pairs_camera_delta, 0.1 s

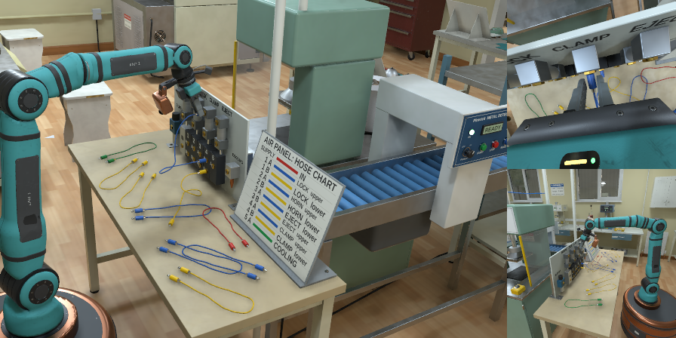R -195 -205 1989, 28 76 58, 50 41 -77, 20. Camera 984, 5 -90 -44

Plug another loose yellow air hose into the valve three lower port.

position x=-20 y=-8 z=-18 rotation rx=-0.2 ry=+2.2 rz=+1.1
